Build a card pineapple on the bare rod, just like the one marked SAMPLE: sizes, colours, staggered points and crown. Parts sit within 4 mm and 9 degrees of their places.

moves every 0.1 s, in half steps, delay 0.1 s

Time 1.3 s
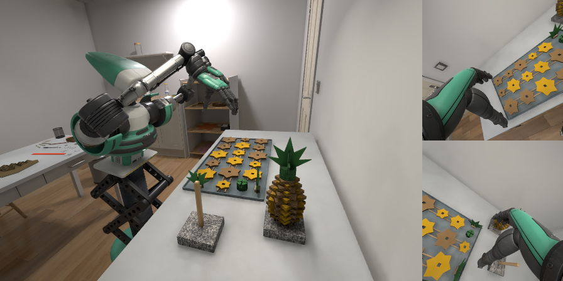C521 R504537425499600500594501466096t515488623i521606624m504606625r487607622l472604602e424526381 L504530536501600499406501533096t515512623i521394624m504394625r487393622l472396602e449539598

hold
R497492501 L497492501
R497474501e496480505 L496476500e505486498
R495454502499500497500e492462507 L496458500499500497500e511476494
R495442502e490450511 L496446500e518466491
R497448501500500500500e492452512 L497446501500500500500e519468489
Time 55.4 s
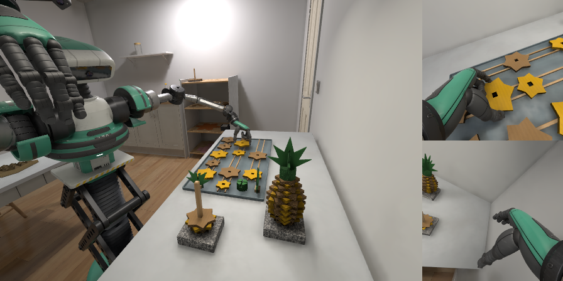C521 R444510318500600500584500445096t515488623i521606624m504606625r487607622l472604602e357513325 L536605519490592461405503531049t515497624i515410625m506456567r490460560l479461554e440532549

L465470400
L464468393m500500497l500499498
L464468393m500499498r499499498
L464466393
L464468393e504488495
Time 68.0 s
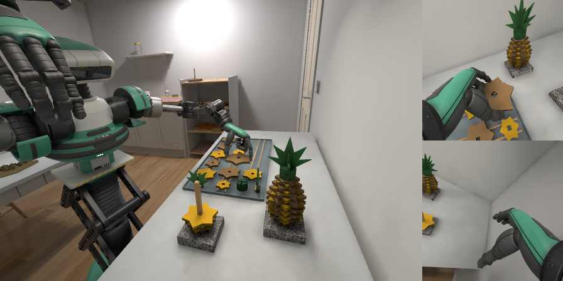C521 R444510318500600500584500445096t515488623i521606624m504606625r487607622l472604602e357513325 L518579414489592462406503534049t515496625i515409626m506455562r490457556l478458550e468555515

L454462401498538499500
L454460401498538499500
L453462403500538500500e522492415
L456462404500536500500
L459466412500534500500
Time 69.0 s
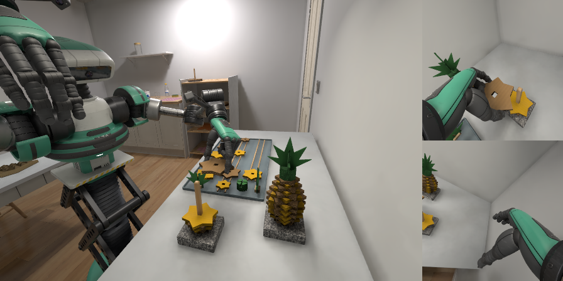C521 R444510318500600500584500445096t515488623i521606624m504606625r487607622l472604602e357513325 L500565376471592472434503575049t515496625i515409626m506455562r490457556l478458550e475554483

hold
hold
L486500487500498500500
L468502474501498498500
L447502457504496497500
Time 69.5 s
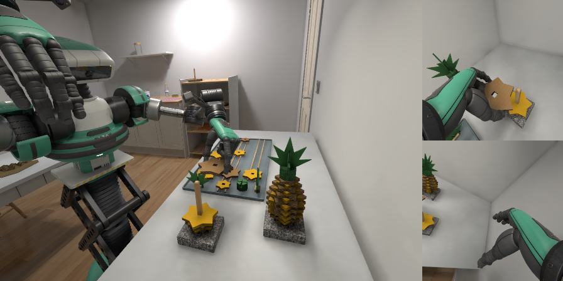C521 R444510318500600500584500445096t515488623i521606624m504606625r487607622l472604602e357513325 L498565374472592472434503575049t515496625i515409626m506455562r490457556l478458550e474554481

L439502451504496495500
L445502457
L463504470504498497500
L483508485
L494514495
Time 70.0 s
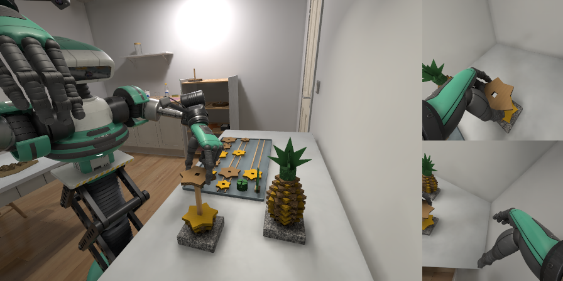C521 R444510318500600500584500445096t515488623i521606624m504606625r487607622l472604602e357513325 L487566365475593474432502574049t515496625i515409626m506455562r490457556l478458550e474554474

L499520502
L499524502e500504509
L500534500
L500546500
L500566500
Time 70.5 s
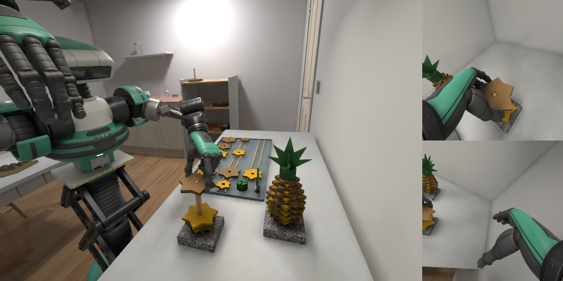C521 R444510318500600500584500445096t515488623i521606624m504606625r487607622l472604602e357513325 L487574365475593474432502573049t515496625i515409626m506455562r490457556l478458550e473556476

L499578502499500502500
L499584502
L500574500
L500556500
L500538500t500492500i500509500
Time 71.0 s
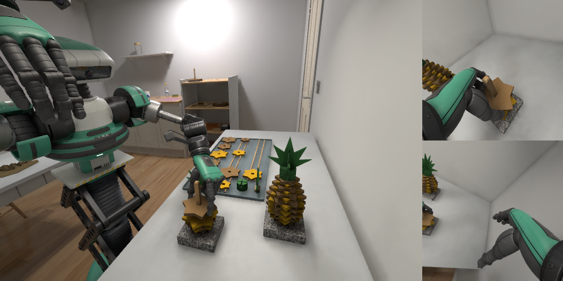C521 R444510318500600500584500445096t515488623i521606624m504606625r487607622l472604602e357513325 L487592365474593474432501574049t515496625i515409626m506455562r490457556l478458550e471564478

L500520500t500497500i500503500
L500510500t500501500i500499500
Lt500501500i500498500
Lt500502500i500498500
Lt500502500i500498500
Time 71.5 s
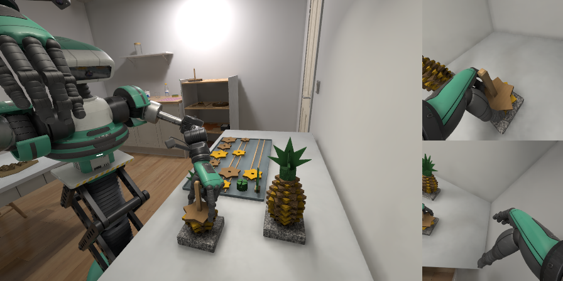C521 R444510318500600500584500445096t515488623i521606624m504606625r487607622l472604602e357513325 L487595365474593474432502573052t516498624i515407625m506455562r490457556l478458550e470566478

Lt499507500i500494500m500501502r500501501l500501501
Lt499510500i500492500m500501506r500503503l501503503
Lt499509499i500493499r500502506l500501504
Li500498500m500500506r500501504l500501503
L499490502t500501500i500501501m500500506r500500503l500500506
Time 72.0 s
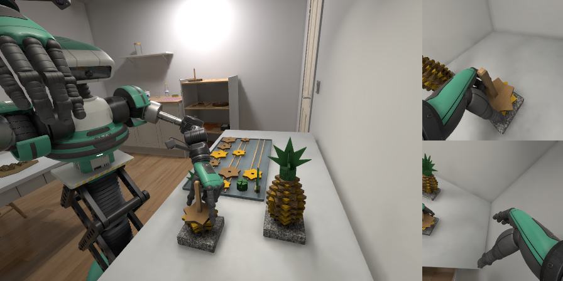C521 R444510318500600500584500445096t515488623i521606624m504606625r487607622l472604602e357513325 L487595365474593474432501573066t515508624i515398625m506456568r490460561l478460554e470566478

L501478503t500499501r500500502
L509474509500502500500m500501504r500500502
L522482524500504500500r500500502
L535490547500508500500m500500501r500500502e507488541
L539490571499510502500r500500502e508488563
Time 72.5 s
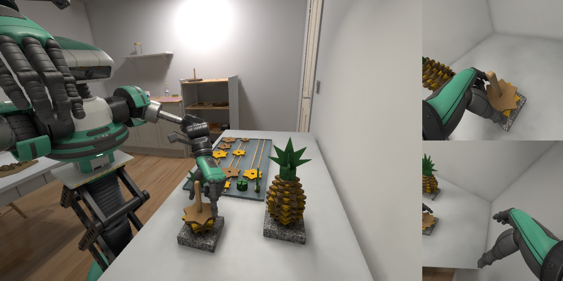C521 R444510318500600500584500445096t515488623i521606624m504606625r487607622l472604602e357513325 L491591369473593475434502575064t515507625i515400625m506457574r490460564l478460559e471564482

L530486591499512502500r500500502e504488581
L511482604499514502500
L494476608499514502500
L487476609499514502500
L483476607499514502500
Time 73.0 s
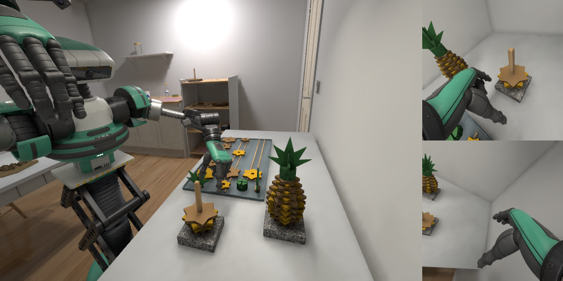C521 R444510318500600500584500445096t515488623i521606624m504606625r487607622l472604602e357513325 L493586394471593477442502582064t515507625i515400625m506456574r490460566l478460559e470560505

L485476608499514502500
L484478610500514504500
L484480610500514504500
L484490610500516504500
L485506608499516502500
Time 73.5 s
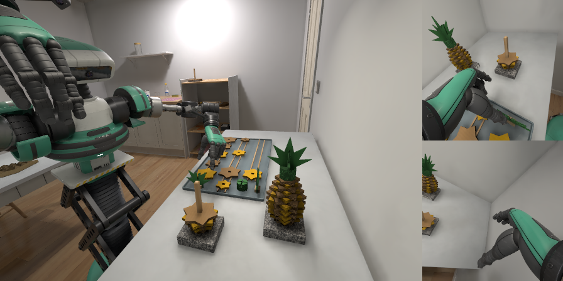C521 R444510318500600500584500445096t515488623i521606624m504606625r487607622l472604602e357513325 L489581421467592479452503588064t515507625i515400625m506456574r490460566l478460559e461551529

L486530601498516504500
L488554592498518504500
L494574574498516504500
L498584556499514502500
L497578539501512503500
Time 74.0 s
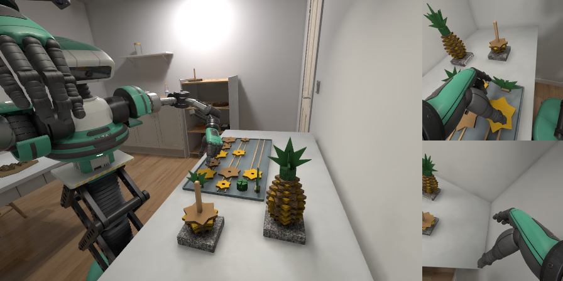C521 R444510318500600500584500445096t515488623i521606624m504606625r487607622l472604602e357513325 L486595442463592483465503594064t515507625i515400625m506456574r490460566l478460559e450540541

L500562524501510503500
L499538513
hold
hold
L500500500
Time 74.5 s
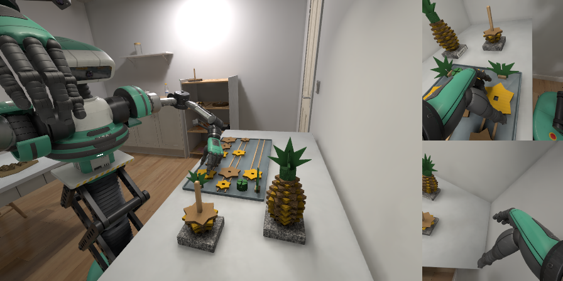C521 R444510318500600500584500445096t515488623i521606624m504606625r487607622l472604602e357513325 L486604446462591485469503595064t515507625i515400625m506456574r490460566l478460559e451542541

L500500500
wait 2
L501514498
L502528496501502498500
L502536496
L502530496t500498500i500503500
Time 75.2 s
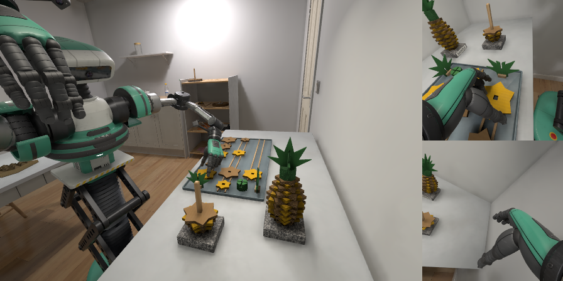C521 R444510318500600500584500445096t515488623i521606624m504606625r487607622l472604602e357513325 L486608445462591486470502595064t515507625i515400625m506456574r490460566l478460559e451544540

L501520498t500496500i500505500
L498510499i500505500
Lt500496500i500505500
Lt500496500i500505500
Lt500496500i500505500
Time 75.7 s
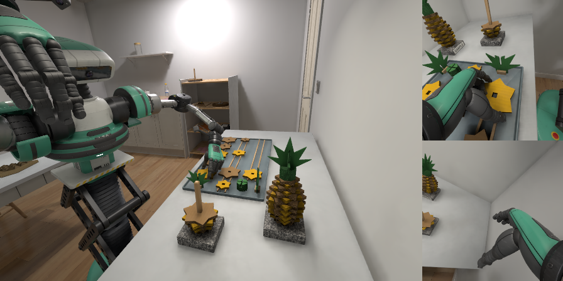C521 R444510318500600500584500445096t515488623i521606624m504606625r487607622l472604602e357513325 L486611445462591486470502595055t515502625i515407625m506456574r490460566l478460559e452546540

Lt500497500i500505500
Lt500499500i500501500
Lt500495501i500505501m500500499r500500499
L500498500t500490501i500509501m500500497r500500497l501500498
L500494500t501488501i501512501
L500478500i501511500m500500497r500500497l501500497
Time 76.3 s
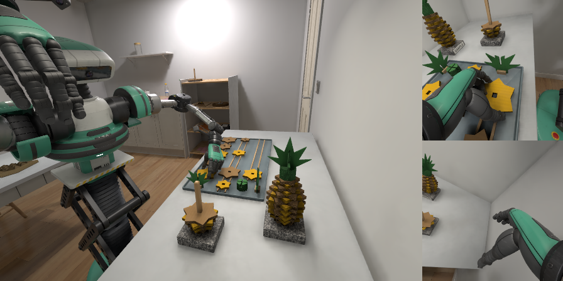C521 R444510318500600500584500445096t515488623i521606624m504606625r487607622l472604602e357513325 L486611445462591486470502595051t515499625i515411626m506456572r490460564l479460558e452546540

L501456498m500500497r500500497
L502428490t500489501m500500497l500500498
L506408478500502500500m500500497r500500497l500500498
L509400462500504500500
L512402446500504500500m500500497r500499497l500499498e531524466
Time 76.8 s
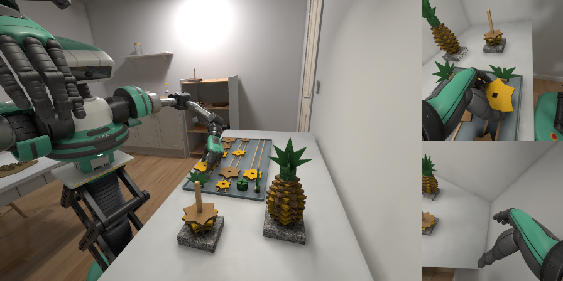C521 R444510318500600500584500445096t515488623i521606624m504606625r487607622l472604602e357513325 L487596442462592486470502595050t515499625i515411626m506456568r490460560l479460555e453544539

L517414426500504500500e546540444
L522426411500504500500m500500497r500499498l500499498e556546423
L523446400500504500500e561546403
L524458392501504498500m500499498r500499499l500499498
L523470389
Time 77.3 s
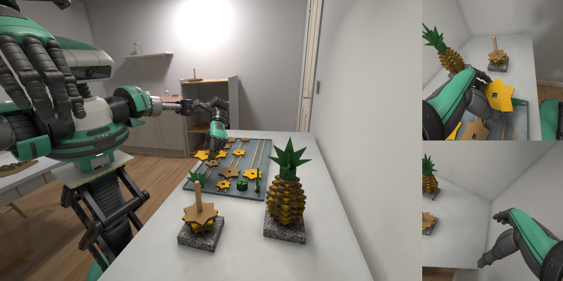C521 R444510318500600500584500445096t515488623i521606624m504606625r487607622l472604602e357513325 L492577422461591487473502596050t515499625i515411626m506456564r490459557l478459552e466554519

L524472388
L525474390498502499500r499499499
L526474388
L526476388499502497500
L526474388499502497500
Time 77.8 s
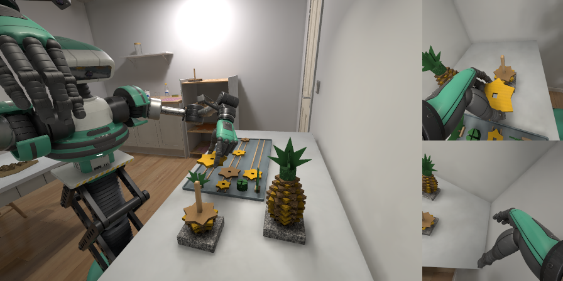C521 R444510318500600500584500445096t515488623i521606624m504606625r487607622l472604602e357513325 L498571394460591488476502597051t515499625i515411626m506455563r490458556l478458551e474554489

L526476393499502497500
L524476401499502497500
L519482423
L512488446
L508496473
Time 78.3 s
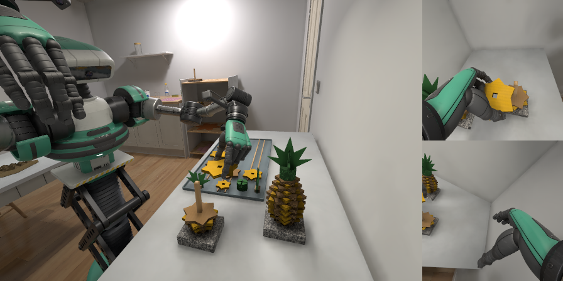C521 R444510318500600500584500445096t515488623i521606624m504606625r487607622l472604602e357513325 L504565370460591489478502598051t515499625i515411626m506455563r490458556l478458551e473545463

hold
hold
hold
hold
hold
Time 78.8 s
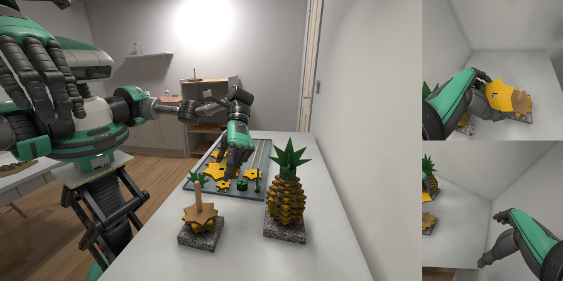C521 R444510318500600500584500445096t515488623i521606624m504606625r487607622l472604602e357513325 L504565368461591489477502597051t515499625i515411626m506455563r490458556l478458551e472545462

L488500497
L474500494501500498500e505504513
L456502490e506508520
L442502488501498498500
L438502486503498499500
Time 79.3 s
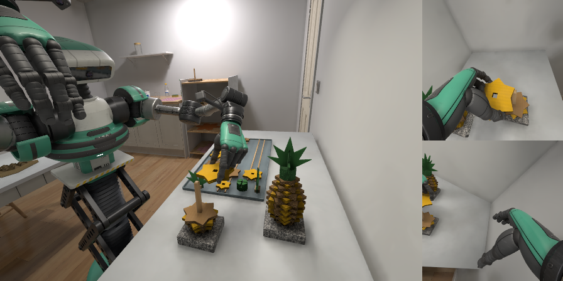C521 R444510318500600500584500445096t515488623i521606624m504606625r487607622l472604602e357513325 L497565366462592489477502597051t515499625i515411626m506455563r490458556l478458551e473547466

L442500488
L456502490
L469504495500498500500
L486508498
L496514500500500500500
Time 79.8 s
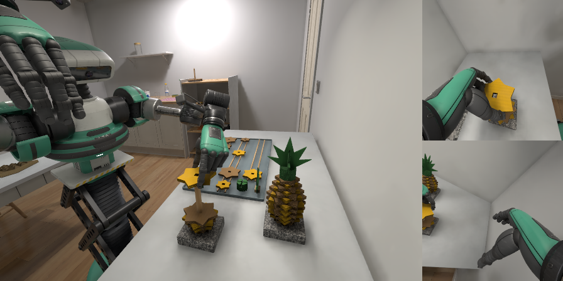C521 R444510318500600500584500445096t515488623i521606624m504606625r487607622l472604602e357513325 L487566364463592489475501597051t515499625i515411626m506455563r490458556l478458551e473549468

L500520500
L500522500
L498530499
L500542500
L500560500
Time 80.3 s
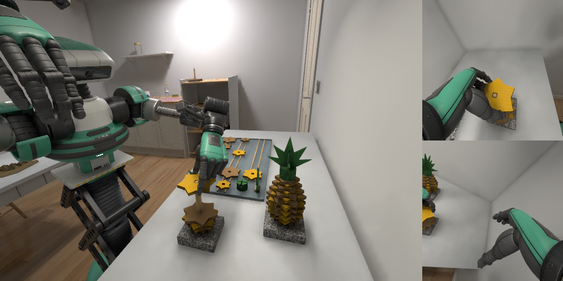C521 R444510318500600500584500445096t515488623i521606624m504606625r487607622l472604602e357513325 L487573364463592490476501597051t515499625i515411626m506455563r490458556l478458551e473553468

L500572500
L499576502
L500568500
L500550500
L500534500t500492500i500508500r500499500
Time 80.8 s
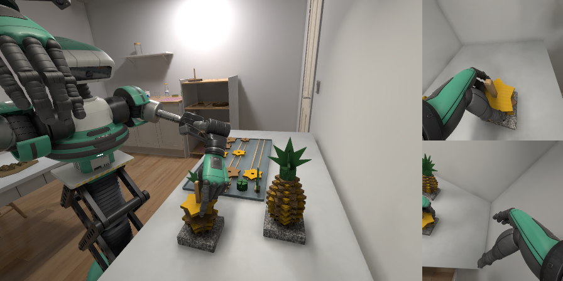C521 R444510318500600500584500445096t515488623i521606624m504606625r487607622l472604602e357513325 L487590364463592490476501597051t515499625i515411626m506455563r490458556l478458551e471560470

L499518502t500497500i500503500
Lt500501500i500499500r500501500
L500502500i500499500r500501500
Lt500502500i500498500
Lt500502500i500498500
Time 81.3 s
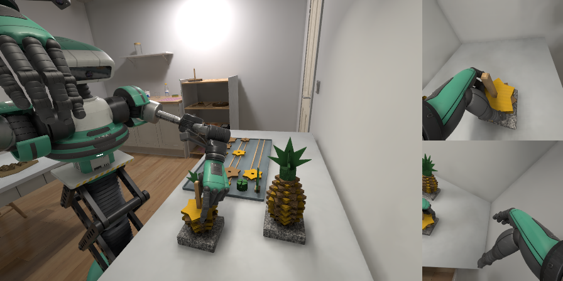C521 R444510318500600500584500445096t515488623i521606624m504606625r487607622l472604602e357513325 L487593364463592490476501597053t516501625i515409625m506455563r490458556l478458551e471561470

Lt499506500i500492500m500500502r500500501l500501501
Lt499508499i500490500m500501505r500502503
Li500493500m500500506r500501506l501502505
L499496502t500504499i500498500m500500506l501501504
L502484501t500501499m500500506r500500503l501502504e504488502
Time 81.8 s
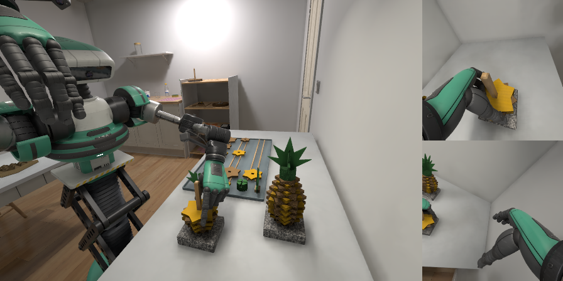C521 R444510318500600500584500445096t515488623i521606624m504606625r487607622l472604602e357513325 L487593364463592490476501597067t515509624i515399625m506456569r490460561l479460555e471561470

L507474503t500499500i500501500r500500502l501501503e506482501
L528476511t500497500m500501503r500500502
L549490523500498500500r500500502l500500502
L565498550r500500502
L565504577499498502500r500500502l500500501
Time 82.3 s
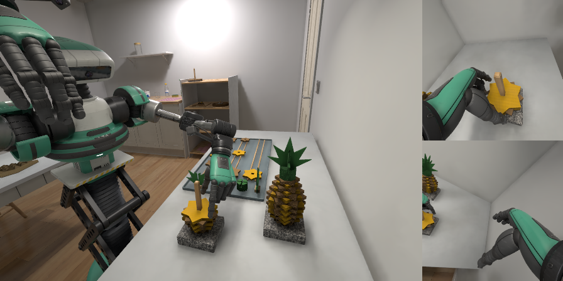C521 R444510318500600500584500445096t515488623i521606624m504606625r487607622l472604602e357513325 L495589369463592489475501597063t515506624i515400625m506457574r490460564l479461558e472558471

L552506602499498502500l500500501
L532506615499498502500
L523506621499498502500e499506606
L521508620499498502500e493500605
L522508618
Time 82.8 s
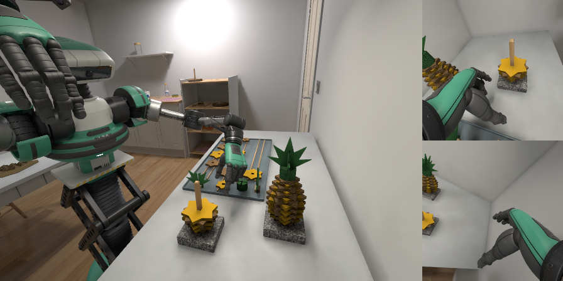C521 R444510318500600500584500445096t515488623i521606624m504606625r487607622l472604602e357513325 L505591396463592487473502596063t515506624i515400625m506457574r490460566l478461559e472560495

L520510618501498503500
L521508620
L521508620499498502500
L521508620499498502500
L520512618
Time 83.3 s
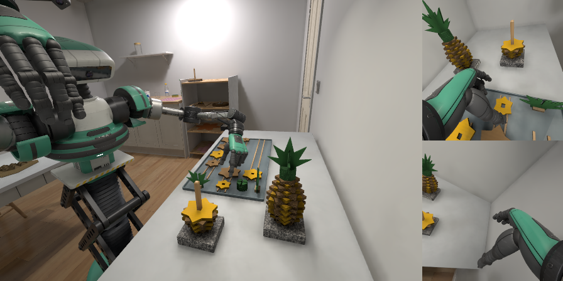C521 R444510318500600500584500445096t515488623i521606624m504606625r487607622l472604602e357513325 L510593426463592486471503596063t515506624i515400625m506457574r490460566l478461559e466559517

L521528607501498503500
L519546591e478486543
L513554561499498502500
L508546535
L503528512
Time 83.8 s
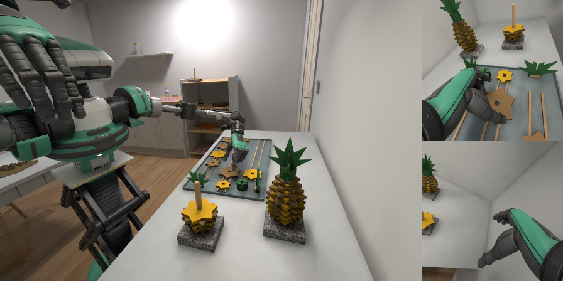C521 R444510318500600500584500445096t515488623i521606624m504606625r487607622l472604602e357513325 L514602446462592485469503595063t515506624i515400625m506457574r490460566l478461559e461556527

L501510503
hold
hold
hold
L500514500
L498530499501500503500
